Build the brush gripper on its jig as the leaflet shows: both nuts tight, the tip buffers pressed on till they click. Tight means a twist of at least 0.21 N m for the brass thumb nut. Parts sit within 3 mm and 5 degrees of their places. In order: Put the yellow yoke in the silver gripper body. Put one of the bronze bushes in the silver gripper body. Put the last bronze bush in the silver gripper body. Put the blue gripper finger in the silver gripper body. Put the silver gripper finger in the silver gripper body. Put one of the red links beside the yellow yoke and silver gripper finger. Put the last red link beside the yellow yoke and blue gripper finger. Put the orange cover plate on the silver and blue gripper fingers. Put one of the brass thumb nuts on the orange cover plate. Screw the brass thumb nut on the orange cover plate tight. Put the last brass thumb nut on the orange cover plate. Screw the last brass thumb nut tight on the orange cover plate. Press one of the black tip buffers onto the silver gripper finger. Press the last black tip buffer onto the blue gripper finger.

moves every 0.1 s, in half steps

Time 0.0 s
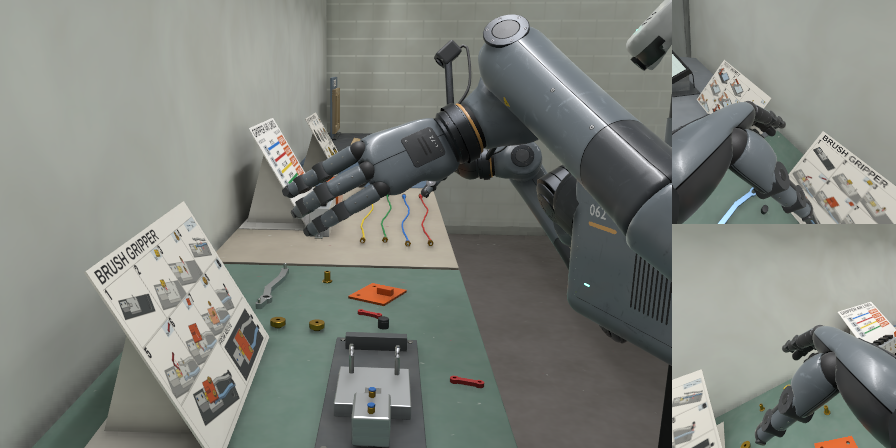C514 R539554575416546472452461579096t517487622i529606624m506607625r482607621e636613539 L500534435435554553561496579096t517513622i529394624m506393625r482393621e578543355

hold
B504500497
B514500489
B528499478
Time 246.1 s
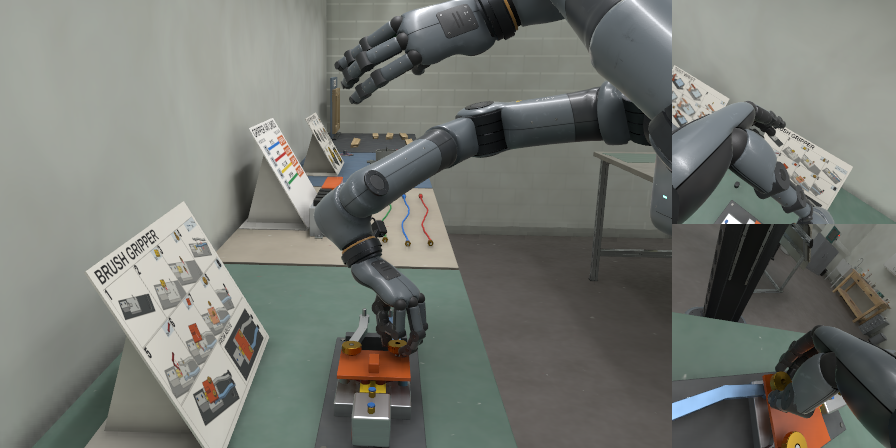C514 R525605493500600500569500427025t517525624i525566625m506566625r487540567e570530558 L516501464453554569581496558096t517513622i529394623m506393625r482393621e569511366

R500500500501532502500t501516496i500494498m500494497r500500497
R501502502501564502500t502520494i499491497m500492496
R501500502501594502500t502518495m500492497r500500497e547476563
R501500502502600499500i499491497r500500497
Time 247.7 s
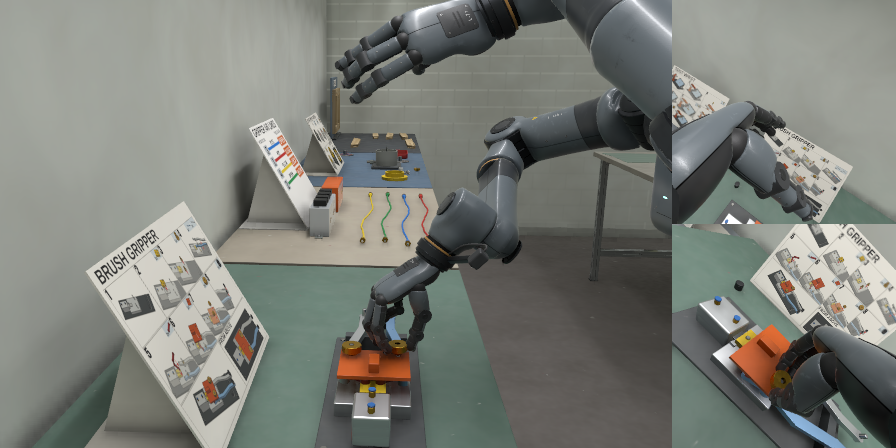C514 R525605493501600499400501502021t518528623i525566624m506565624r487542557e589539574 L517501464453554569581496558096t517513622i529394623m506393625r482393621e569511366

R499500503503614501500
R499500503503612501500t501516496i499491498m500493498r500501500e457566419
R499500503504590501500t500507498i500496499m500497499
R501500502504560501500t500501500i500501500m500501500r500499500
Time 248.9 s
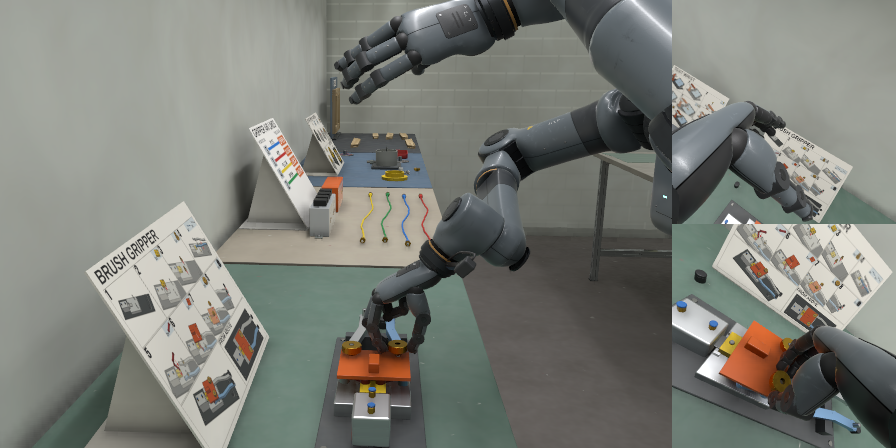C514 R524606493501600501401501512029t518523623i526569624m506569624r487542557e586544569 L516501464453554569581496558096t517513622i529394623m506393625r482393621e569511366

R503498501497386499500
R502500499497386499500e529428543
R500500500497396499500r500500502
R500500500497412499500
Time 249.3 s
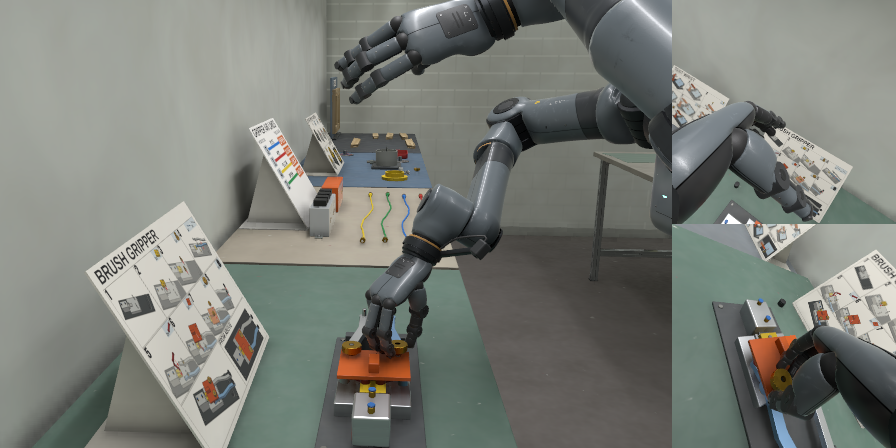C514 R525606493501600502421502438029t518524623i526570625m506569624r487542558e591530578 L516501464453554569581496558096t517513622i529394623m506393625r482393621e569511366

R500498500497420499500r500500501
R501498502497428499500e465424482
R499498503497436499500
R498498501497442499500m500501500e471470476
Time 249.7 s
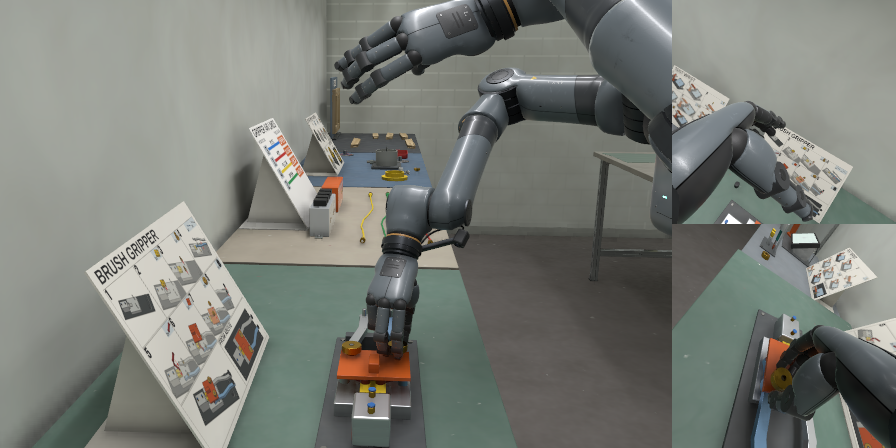C514 R524606493500600501461501408029t518524623i526570625m506569624r487542558e584516574 L516501464453554569581496558096t517513622i529394623m506393625r482393621e569511366

R501498497499442498500e483516487
R504498499499428498500e485552486
R502498499497414499500
R502498499497402499500t500500501r500500501
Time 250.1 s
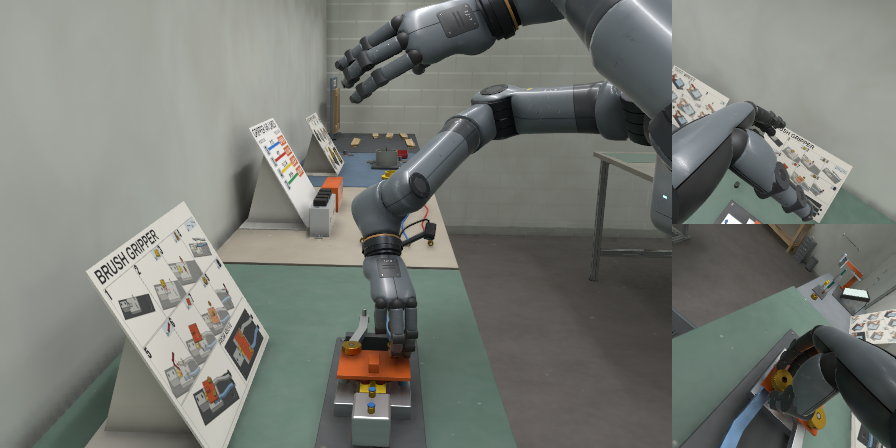C514 R525605493499600500516500401029t518524623i526569624m506570624r487542558e580523570 L517501465453554569581496558096t517513622i529394623m506393625r482393621e569511366

R499498498499394498500
R499498498499406498500t499503500i500496500m500495500r500499508
R499498498499434498500t499505500m500500501
R501500502502462499500i500496500m500501500r500499506
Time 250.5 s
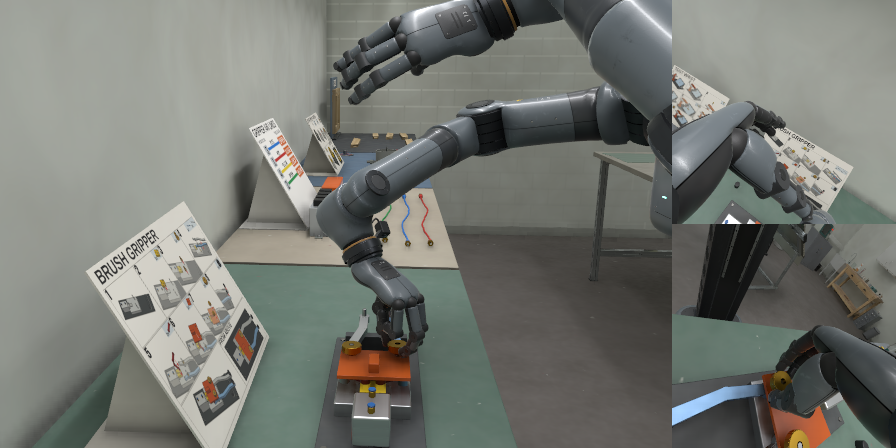C514 R524605493500600499568499427026t517525624i525567625m506568625r487540566e571529559 L516501464453554569581496558096t517513622i529394623m506393625r482393621e569511366

R501500502t500502500i500499500m500499500
Rt501509498i500496499m500494498r500500499
Rt501515496i499493498m500491497r500500497
Rt502517495i499492498m500491497
